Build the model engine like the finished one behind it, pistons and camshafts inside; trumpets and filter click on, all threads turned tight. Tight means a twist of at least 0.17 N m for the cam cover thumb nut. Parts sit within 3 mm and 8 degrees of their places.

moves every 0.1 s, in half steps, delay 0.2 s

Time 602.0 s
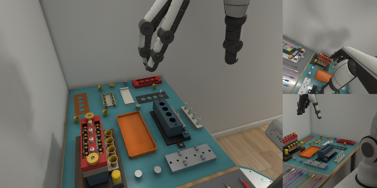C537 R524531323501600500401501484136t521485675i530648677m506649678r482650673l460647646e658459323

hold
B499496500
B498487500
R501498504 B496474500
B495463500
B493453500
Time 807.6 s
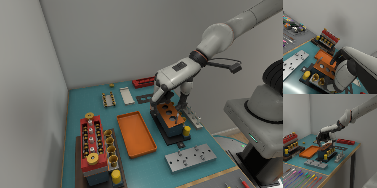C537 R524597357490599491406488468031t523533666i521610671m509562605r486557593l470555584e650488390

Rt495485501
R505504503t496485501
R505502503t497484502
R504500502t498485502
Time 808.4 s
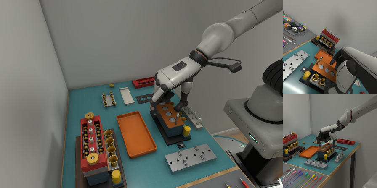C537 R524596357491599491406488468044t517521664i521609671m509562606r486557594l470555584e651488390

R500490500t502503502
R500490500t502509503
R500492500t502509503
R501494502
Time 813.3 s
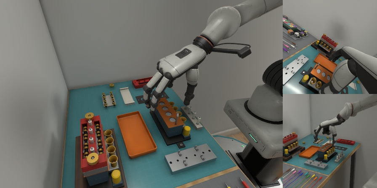C537 R526584353492599491410489459111t521502677i533632678m509637678r486557594l470555584e656489390

R520500452500450497500t500511500i500488500m500488500
R519504456500450497500t500509500i500488500m500488500
R520506458500450497500t500509500i500495500m500488500
R520508458502450499500t500507500i500495500m500490500
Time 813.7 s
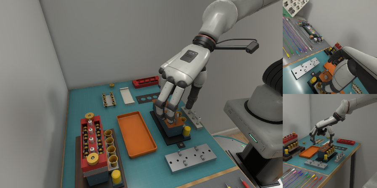C537 R531583342496600492430492429081t521516677i533616678m509621678r486557594l470555584e648488390

R518510459502452499500t500502500i500496500m500495500
R518510462502452499500t500498500i501500500m499500500
R518514462502450499500t500504500i500498500m500498500r500500499
R520516461502450499500t500502500i500499500m500498500r500500501
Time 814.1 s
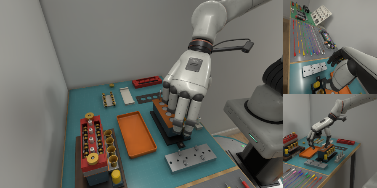C537 R535585333499600494461494408065t521523677i533609678m509610678r486557594l470555584e638488388

R520520461502452499500t500506499i499496499m500497499r500500499
R520526461502452499500t500499500i500499500m500499500r500500501
R519534466502454499500t500499500i500501500m500501500
R518542475503458500500
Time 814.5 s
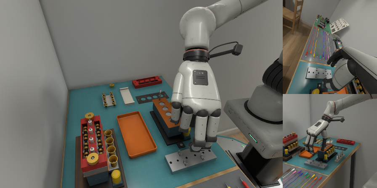C537 R540589324501600496498496400059t521527676i533607677m509608677r486557593l470555584e626490384

R511542491503466500500
R502538506500476500500
R498532517499486498500m500499500
R497522518
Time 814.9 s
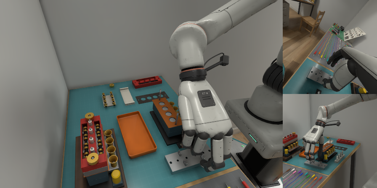C537 R542597320501600499527499404062t521525677i534608678m509609678r486557594l470555584e617492380

R497510513500498500500
hold
hold
R500518503
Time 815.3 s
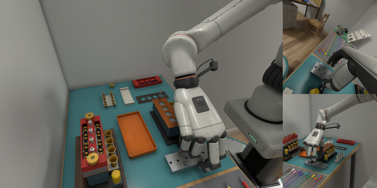C537 R542602322502600499532498405062t521525677i534608678m509608678r486557594l470555584e614493380

R500536503
R500536503500502500500
R498526501
R501514502
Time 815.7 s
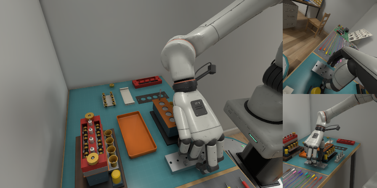C537 R542607323502600499532498405062t521525677i534608678m509608678r486557594l470555584e611494379

hold
hold
Rt500499500
Rt500502500i500498500m500498500
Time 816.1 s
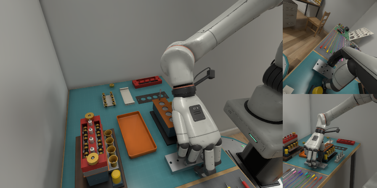C537 R541609323501600500531499405062t521525677i534608678m509608678r486557594l470555584e611494379

Rt500504500i500496500m500496500
Ri500496500m500496500
Rt500504500i500496500m500496500
Rt500505500i500496500m500496500
Ri500501500m500501500
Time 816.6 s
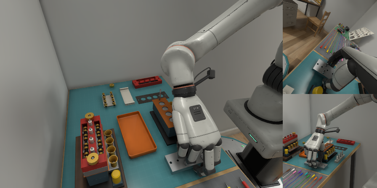C537 R541609323501600500531500405057t521526677i534604678m509604678r486557594l470555584e611494379

Ri500501500m500501500
Rt500506500
hold
Rt500506500
Rt500507500
hold
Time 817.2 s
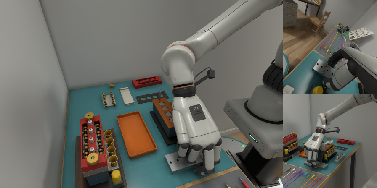C537 R541609323501600500531500405055t521528677i534604678m509604678r486557594l470555584e611494379

Rt500504499i500499500m500498500r500500499
Rt501516496i499493499m500493498r500501497l500501498
Rt502529492i499486497m500486496r500500496l501500496
Rt503537489i498482496m499482494r500500496l501501496
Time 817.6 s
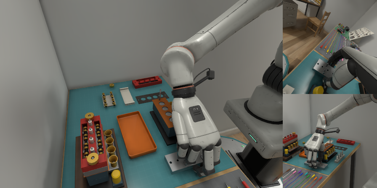C537 R541610323502600499531499405051t522531677i534604678m509604678r486557594l470555584e611495379

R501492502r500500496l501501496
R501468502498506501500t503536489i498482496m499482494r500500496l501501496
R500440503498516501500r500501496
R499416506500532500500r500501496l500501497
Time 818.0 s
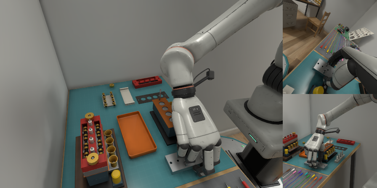C537 R541609323502600499531499405048t522534676i533603678m508603678r486557588l470557579e612494380

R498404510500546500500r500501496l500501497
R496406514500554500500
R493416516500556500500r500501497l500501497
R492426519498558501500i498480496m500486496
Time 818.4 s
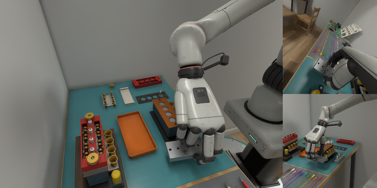C537 R540591324501600499503499400047t522534676i533603678m508602677r486558583l470558575e628489385

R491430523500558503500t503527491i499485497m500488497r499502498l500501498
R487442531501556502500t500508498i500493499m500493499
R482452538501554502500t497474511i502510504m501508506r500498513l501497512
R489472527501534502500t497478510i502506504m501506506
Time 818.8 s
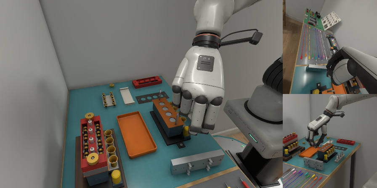C537 R538575328500600498460498408000t525569666i532584674m508583672r486559580l469559572e645488389

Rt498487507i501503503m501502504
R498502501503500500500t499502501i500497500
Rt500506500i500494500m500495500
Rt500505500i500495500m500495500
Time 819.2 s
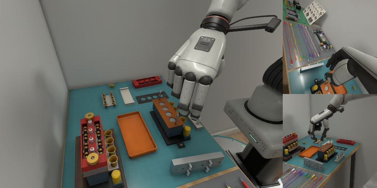C537 R536570333500600498442499419018t521549677i534589678m509587678r486557593l470556584e649488390

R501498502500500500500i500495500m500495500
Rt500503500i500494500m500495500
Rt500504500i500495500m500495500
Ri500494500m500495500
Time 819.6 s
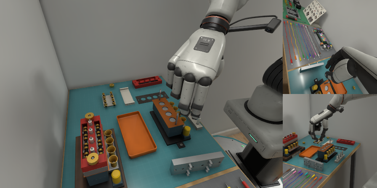C537 R536570333500600499442499419006t521555677i534583678m509581678r486557594l470556584e649488390

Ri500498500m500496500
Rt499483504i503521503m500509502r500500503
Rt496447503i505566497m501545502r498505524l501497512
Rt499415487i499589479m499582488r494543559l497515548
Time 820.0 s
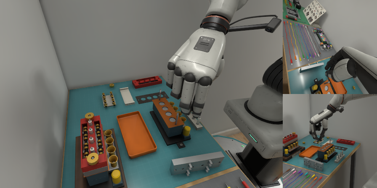C537 R536570333500600499442499419000t522558677i534578679m509576678r486557594l470556584e649488390

Rt500417474i498574471m496591473r494603553l490570561
Ri494542473m496561470r497618517l484619518
Rt501474481i495515487m497525481r502579488l488601479
Ri496505494m499506492l496550468
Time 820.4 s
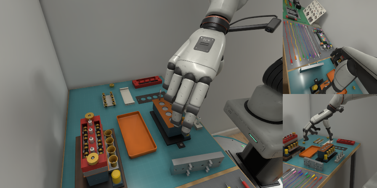C537 R536570333500600499442499419136t520463663i535675657m507671662r480633661l462601649e649488390

Rr501508495l501513486
Rt500499498m500501499l501503495
R503502497501504502500t500504502i500496504m500496504r500496504l502496505
R509510482506514508500t500509507i500490510m500490510r500489511l503491511
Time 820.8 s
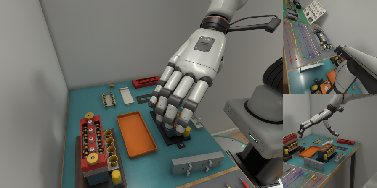C537 R536570333500600499442499419136t521448650i530684648m506685649r482685644l456679617e649488390

R515518467511522514500t501512512i500489512m500488512r500487512
R515518467514524517500t500512510i500489511m500489511r500488511l503492509
R511518473513522515500t500510507i500488510m500489510r500488510l502490509
R508518478511520514500t500509506i500487510m500488510r500489509l501489510
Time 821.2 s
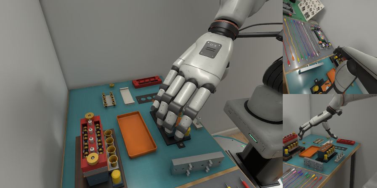C537 R537573328494600506433500426136t521459659i530674659m506674660r482674655l459670627e653489394

R508518481511520514500t500506504i500494504m500495504r500495504l500496504
R509518482513520515500t500504502i500496503m500496503r500497503l500497503
R508520481514522514500t500502501m500498501l500497502
R506522479517524512500t500502501
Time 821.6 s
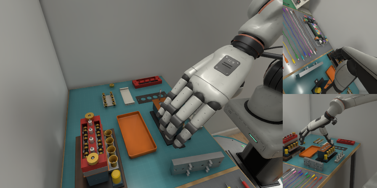C537 R538577324486597517421499439136t521470667i530661669m506663670r482663665l460661636e652489396

R506524479519526510500t500500501i500497501m500498501r500499500
R505524481520526512500t500507501i500492503m500496501
R505530478523528512500t500499499i500501500m500500501
R504538473526532510500t500499500i500503499m500501500
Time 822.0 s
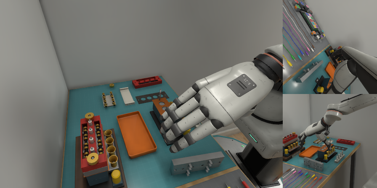C537 R539582321482593533411498455136t521472668i530658671m506660671r482661666l460657638e644488390

R504546471529534510500
R505548475525530508500
R506546482518520503500
R504532492511510501500
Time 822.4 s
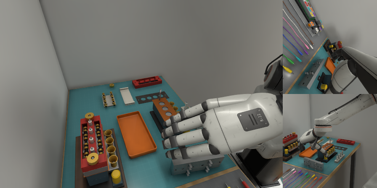C537 R540590316485583554403496478136t521473669i530660670m506660672r482661666l460657638e631491369

hold
R501500502500500500500
R503498503
hold
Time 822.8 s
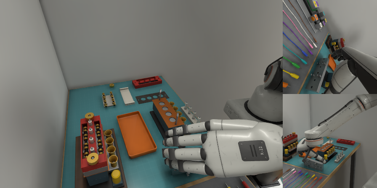C537 R541595314488579561401496485136t521473669i530660670m506660672r482661666l460657638e627493363

hold
R500510503
R499522506
R499534506500502500500
R500534503
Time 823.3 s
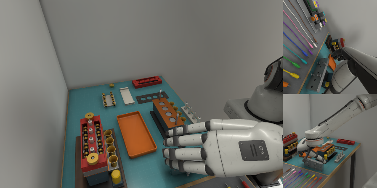C537 R541597314488579561401496485136t521473669i530660670m506660672r482661666l460657638e627494362

R501522502
hold
hold
hold
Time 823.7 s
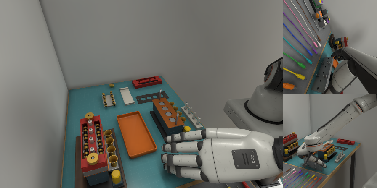C537 R541603315488578561401497486136t521473669i530660670m506660672r482661666l460657638e625495360

Rt500507504i500494504m500494504r500495504l500495504
Rt500512507i500489507m500489506r500489507l500490507
Rt500512506i500488506m500488505r500488505l500490507
Rt500503500i500498500m500500499r500495502l500495503
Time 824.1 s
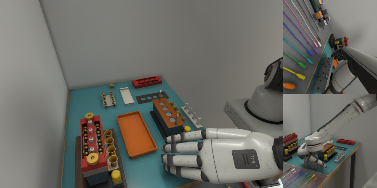C537 R541603315488579561401496485136t521476671i530657673m506656674r482658669l460654641e626495360

Rt501508501i500496501
Rt500512502i499493502m500502499
Ri499493502m500499500
Rt499510502i499490503m500496501r500498500l499503498
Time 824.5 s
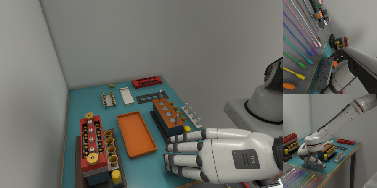C537 R541603315488579561401496486136t522482673i530654674m506653675r482650672l461643648e626495360

Rt499508502i499489504
Ri499488504
hold
hold
R501494502502500499500
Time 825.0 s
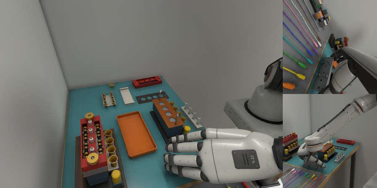C537 R541603315488579561401496485136t521484674i531654674m505650676r482648672l461641649e626495360

R503492503496498498500
R504492505485496497500
R505490509476496496500
R505490512471494493500
R506492513468492493500
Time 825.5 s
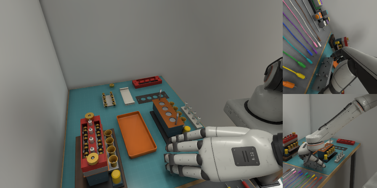C537 R541603315489583555401497484136t522483674i531654674m505650676r482648672l461641649e628492366

R504492515465494492500
R504494515464494491500
R503496513464492491500
R503498513464492491500
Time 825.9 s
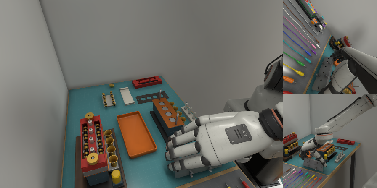C537 R543603316492594533402499479136t522483674i531654674m505650676r482648672l461641649e635489380

R503502513466494489500t499509502m501500500
R503502510474496493500
R502500506487498497500
hold
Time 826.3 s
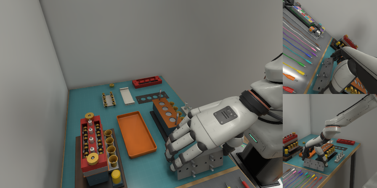C537 R543603317498600507403500474136t521484674i530654674m505650676r482648672l461641649e642488388

hold
R498502510504500502500
R494504518508500504500
R494506521508500504500
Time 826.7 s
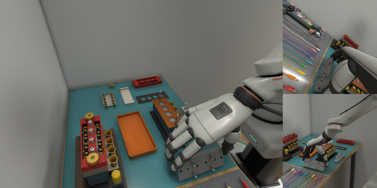C537 R543603317498600504404500473136t520484674i531654674m505651676r482648672l461641649e642488388

R495508519508500504500
R494510518509500505500t502509502i498489503
R496512517511500504500
R496514514511500504500
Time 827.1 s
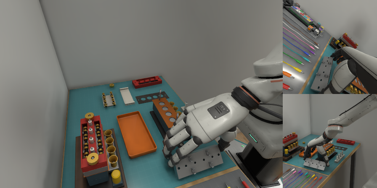C537 R542605322496599511404499473136t520484674i530654674m506650676r482648672l461641649e641488388

R496516511511500504500
R499518508510500502500
R499518506508500504500t500507502
R500512503
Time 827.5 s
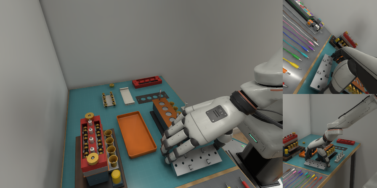C537 R541609325493598519404499473136t522484674i529654674m506650676r482648672l461641649e639488385

R501502502503500500500
Rt500510503m500499501r500499500
R501500502
Rt500508502i500493503l499503498
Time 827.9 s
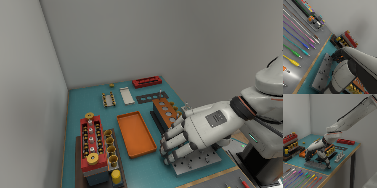C537 R541610325492597522404498473136t521483674i529653674m506650676r482648672l461641649e638488384

Rt500503501i500498501m500500499r500501500l500501500
Rt501499500i500500499m500501499
Rt501498499i500500499m500503498r500502500l500502499
Rt501498499i500501499r500503500l500502499
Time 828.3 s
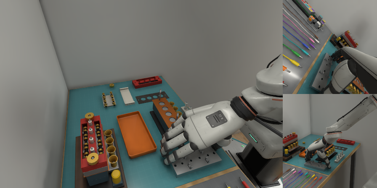C537 R541610325492597522404498473136t520482674i529654674m506649676r482648672l461642649e638488384

Rt500498498i500502499m500504498r500503499l500502499
Rt500494496i500506496m500506497r500507497l500504497
Rt500494496i500505497m500506497r500510494l500507496
Ri501502499m500505498l500507496
